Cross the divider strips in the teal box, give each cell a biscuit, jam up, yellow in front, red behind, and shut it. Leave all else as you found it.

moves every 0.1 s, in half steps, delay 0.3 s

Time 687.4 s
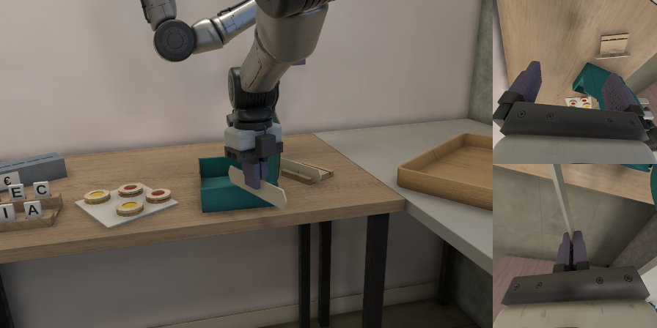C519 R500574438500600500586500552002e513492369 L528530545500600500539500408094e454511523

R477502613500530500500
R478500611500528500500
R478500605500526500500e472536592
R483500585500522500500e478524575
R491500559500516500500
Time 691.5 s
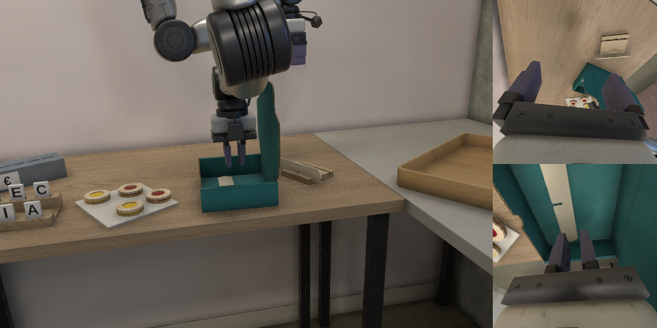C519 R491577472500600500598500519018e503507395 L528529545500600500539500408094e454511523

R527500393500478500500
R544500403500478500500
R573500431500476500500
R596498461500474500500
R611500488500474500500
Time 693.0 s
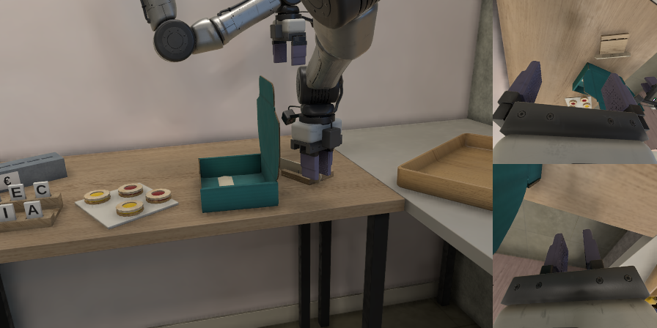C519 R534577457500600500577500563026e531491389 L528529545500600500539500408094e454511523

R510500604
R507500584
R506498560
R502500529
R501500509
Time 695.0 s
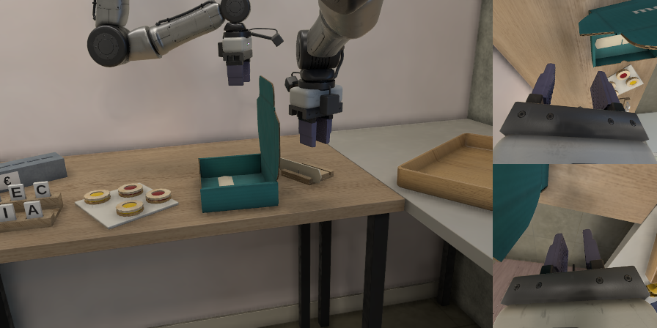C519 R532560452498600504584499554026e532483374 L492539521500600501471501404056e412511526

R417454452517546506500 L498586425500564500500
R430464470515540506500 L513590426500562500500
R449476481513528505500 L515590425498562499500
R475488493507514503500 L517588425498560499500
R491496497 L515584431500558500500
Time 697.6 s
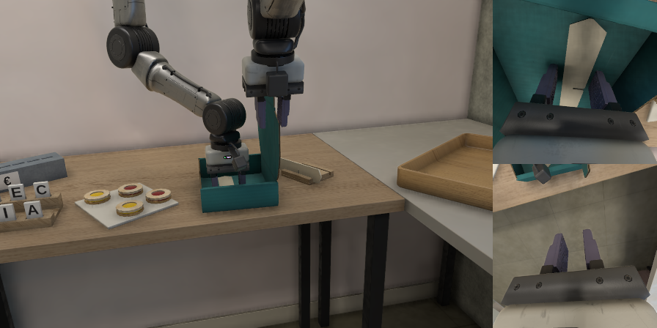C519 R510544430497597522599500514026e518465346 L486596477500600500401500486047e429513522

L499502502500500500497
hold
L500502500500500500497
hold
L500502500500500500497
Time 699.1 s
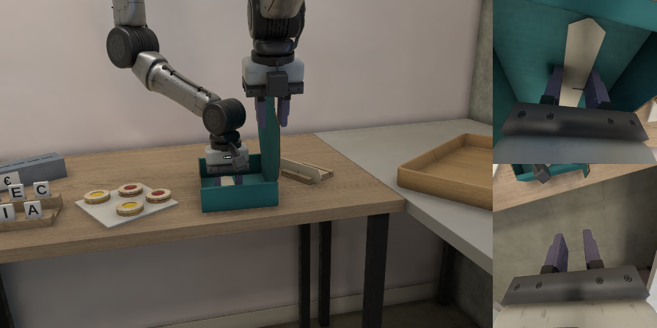C519 R510544430497597522599500514026e518465346 L486596477500600500401500486036e429513522

R442510558512550530500 L497430501
R434510563514554531500 L497418503494490504500
R434510563513556533500 L492418505488478508500
R433510565513554533500 L486438510482460515500
R436510564513554533500 L481462512478448519500
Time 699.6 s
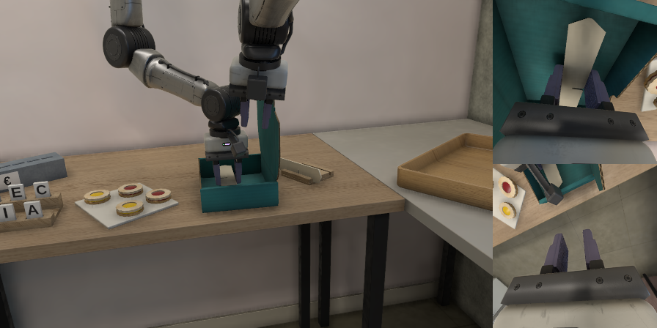C519 R500546440488594532597518484026e511475350 L486585477500600500401500486036e424513525

R436510564513554533500 L480478514475442521500e454492481
R436510564513556533500 L480482514473442520500
R436508564514556531500 L482482513471442521500
R437508562512554530500 L482482515473442522500
R438508562513554533500 L484482515473442520500
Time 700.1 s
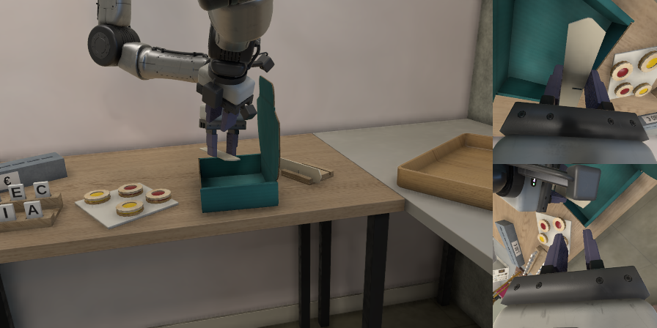C519 R484548455481586548574544449026e498486354 L483573480491598482413483454036e415512524

R441510561514554531500e389522535 L484482513473442520500
R451508552512546526500e400514533 L484482513473442520500
R465506538508534520500e419506529 L484480513473442522500
R482502519505518510500 L486480514473442522500
R492502505501506503500 L488482515473444520500
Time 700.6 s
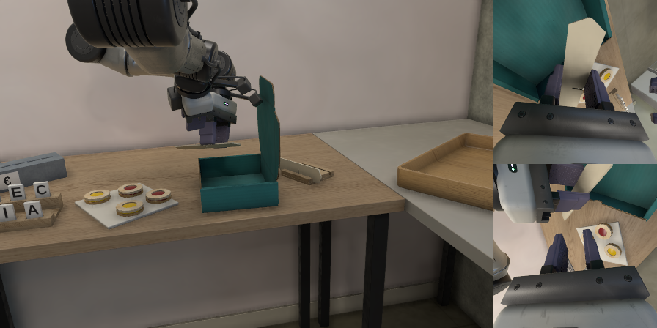C519 R467551472487573567522568430026e466495364 L478568484492587451455452424036e402508517

L489484513477450517500e470482459
R500500500 L491486512482458515500
L496492505490476509500
L499498502
hold
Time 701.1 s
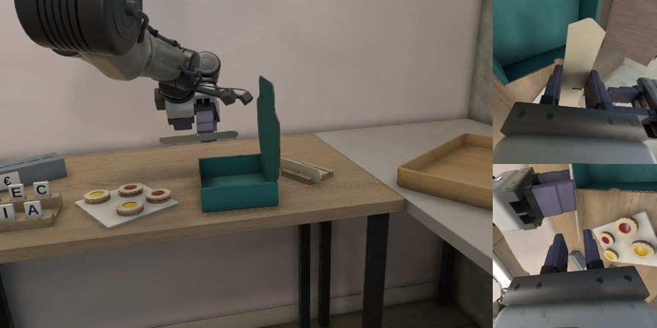C519 R463551476491571570510571430026e459495366 L475563487505574433499433426036e395504510

L500500500500500500500
R499502502500500500490
R498510510
R496520522
R495528530
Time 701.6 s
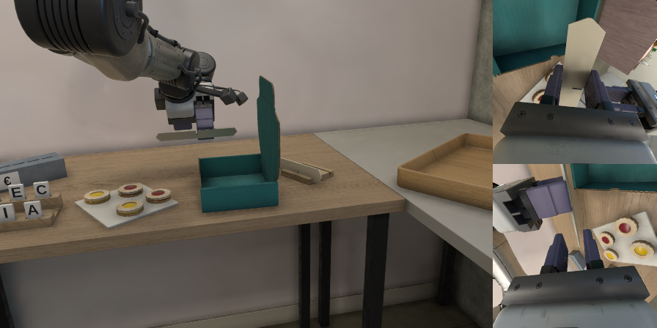C519 R463551476490571570510571430026e459495366 L474562488510571430510430430036e393503507

R496530533
R496530528
R495526524
R496522522
R497518518
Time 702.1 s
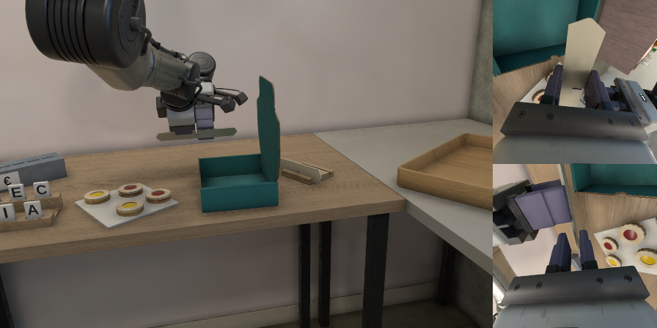C519 R462558483491571570510571430016e458500373 L474562488510571430510430430036e393503507

R500512513
hold
hold
R501500498500500500484
hold
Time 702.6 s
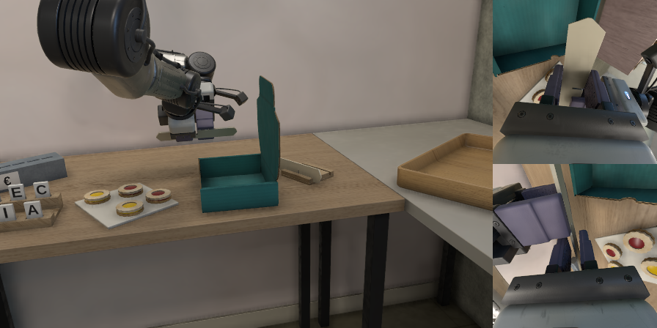C519 R462562487490571570510571430016e458502378 L474562488510571430510430430036e393503507

hold
hold
hold
hold
hold
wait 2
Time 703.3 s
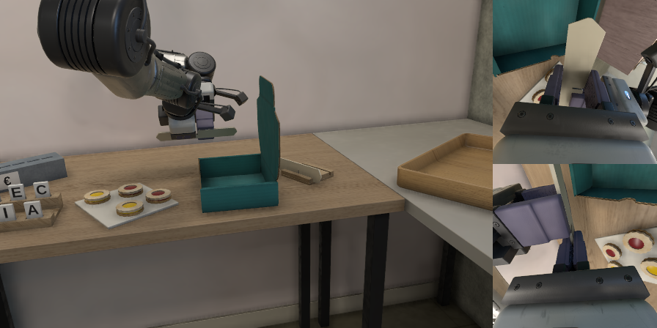C519 R462562486490571570510571430002e458502378 L474562488510571430510430430036e393503507

hold
L500500500500500500521
hold
hold
hold
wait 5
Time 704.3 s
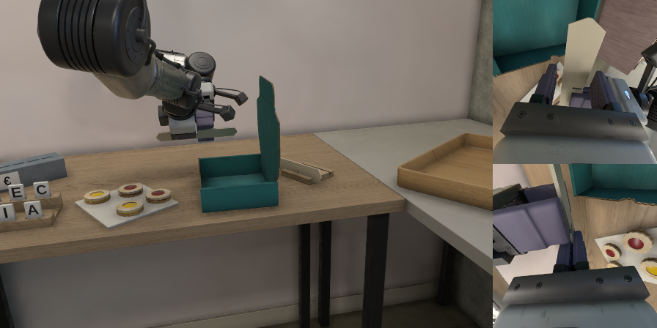C519 R462562486490571570510571430002e458502377 L474562488510571430510429430056e393503507

hold
L498494506
L497482518
L494466538
L490450560503504497500
L484460573514512492470
L477490575527526484500
L473520567538534478500e474490559
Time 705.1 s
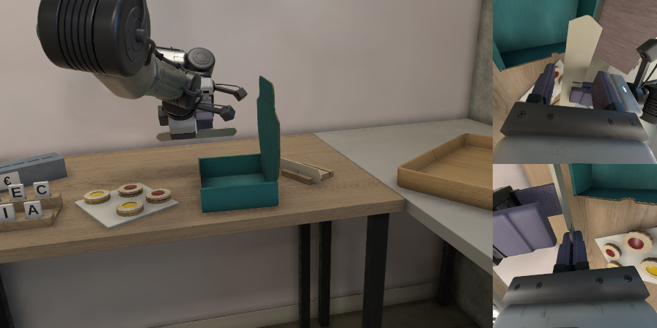C519 R462562486490571570510571430002e458502377 L474559491510571430510430430057e392503509

L472536558541538475500e472486552
R508504496496492499500 L472542552541538475500
R524512492491480497500 L474546552543538477500
R543520488483464494500 L475544555543538476500
R552526481478450490500 L478542554541538475500
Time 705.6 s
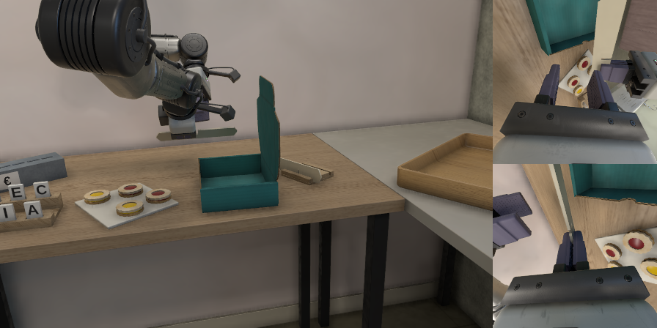C519 R462562486490571570510571430002e458502377 L468557509507585447484449416040e385500523

R553526479476442485500 L477538549538536478500
R550524480475440480500 L481532540533530480500
R545520483479440477500 L488522527525520486500
R538518484481440476500 L493510514511510493500
R533516485482442474500
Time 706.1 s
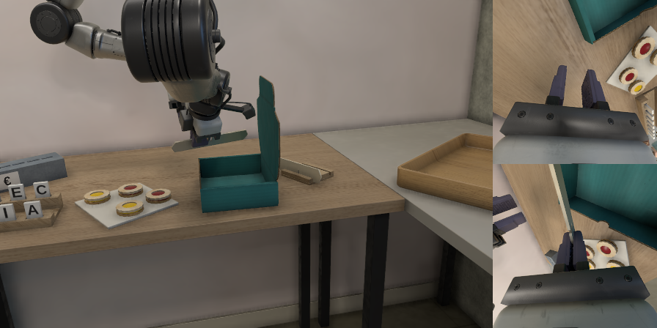C519 R473567483475583550544556430002e487506382 L461569523515597480445491417027e377495536

R530514488483442472500e564498541 L500500500
R529512490485442471500
R529512490485440471500
R529512490485442471500
R529512490485442471500
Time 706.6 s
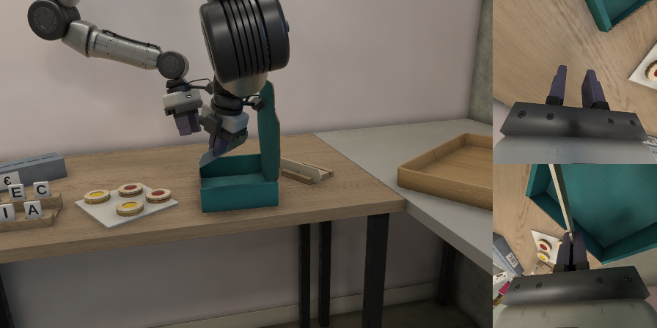C519 R482572479477595522585531457002e505506392 L459571526518597486439500421027e376494537

R529510491486446474500
R524508492489454479500
R517506496493468485500
R508502496496484492500
R503500499
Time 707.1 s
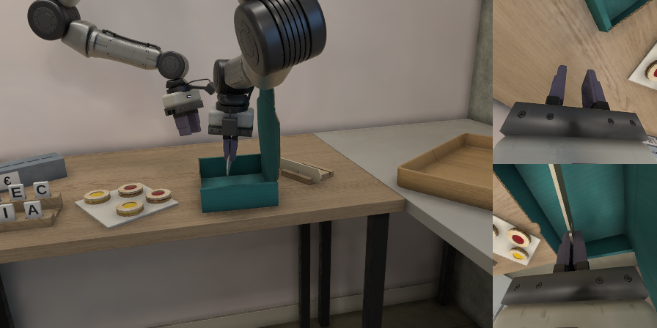C519 R490575476495600503600505503002e514504400 L460571526518597486439500420027e376494537

hold
R500500500500500500500
R500512500
R500530500
R498550499
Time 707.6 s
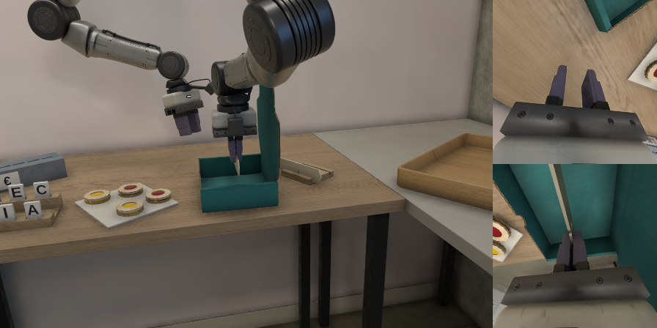C519 R491575476500600500599500513002e515504401 L460571526518597486439500420027e376494537

R498562499
R500558500
R500542500
R500528500
R500520500e501502509
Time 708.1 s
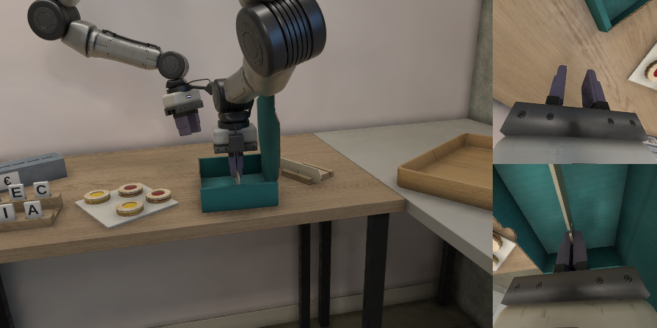C519 R491587476500600500599500514002e512506405 L459571526518597486439500420027e376494537

R500512500500500500510
R502506501500500500506
hold
hold
R500502500500500500515
